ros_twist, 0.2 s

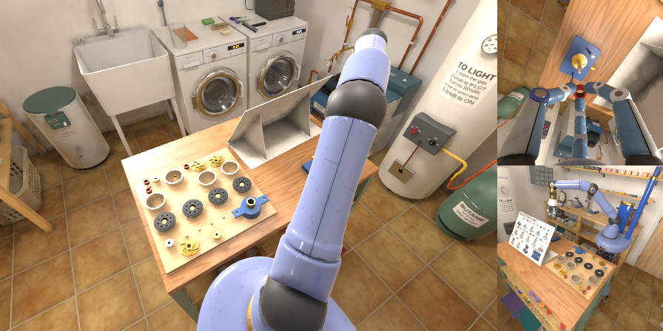R 421 -459 245, 1 1 -100, 100 4 1, 16, tips 0 -15 147, 14 8 146, -14 8 146. Base. Head -29 49. Camera 9 113 754, 58 -32 -75, -48 -88 0

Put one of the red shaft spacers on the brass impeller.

twist: {linear: {x: 0.009, y: -0.014, z: -0.111}, angular: {x: -0.03, y: 0.02, z: -0.04}}
gripper: {position: 0.000}
thumb: {thumb_x: 0.000, thumb_y: 0.000, thumb_z: 0.000}
index: {index_x: 0.000, index_y: 0.000, index_z: 0.000}
middle: {middle_x: 0.000, middle_y: 0.000, middle_z: 0.000}
cmd_vel: {linear: {x: 0.000, y: 0.000}, angular: {z: 0.00}}
head: {pan: 0.00, tilt: 0.00}
